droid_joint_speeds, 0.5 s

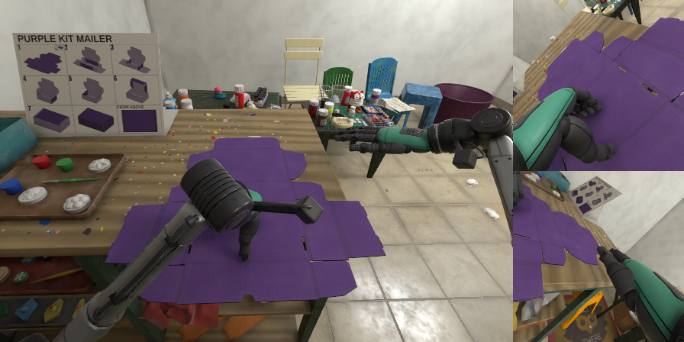R joints 50 30 1 78 72 -83 -51, 639 -285 849, 19 27 -94, 59 74 33, 30, tips 56 103 75, 27 143 97, 4 153 102, -18 144 98, -40 122 87. L joints 46 13 -44 121 14 -107 42, 465 2 820, -7 0 -100, -98 17 7, 60, tips 15 -9 124, 21 -84 125, 4 -84 125, -12 -85 122, -28 -87 109. Torso joints 156. Base. Head -2 26. Camera 198 -3 1205, 77 -3 -64, -3 -100 1

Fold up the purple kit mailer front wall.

[-0.08, -0.20, 0.01, -0.27, 0.03, 0.31, -0.33, 0.69, 0.003, -0.001, 0.000, 0.000, 0.000, 0.000, 0.000, 0.000, 0.000, 0.000, 0.000, 0.000, 0.001, -0.004, 0.005, -0.16, 0.24, -0.27, 0.30, -0.53, 0.35, 0.15, 0.37, 0.000, 0.000, 0.000, 0.000, 0.002, 0.000, 0.000, 0.000, 0.000, 0.000, 0.000, 0.000, 0.000, 0.000, 0.000, 0.000, 0.000, 0.000, 0.000, 0.00, 0.00]
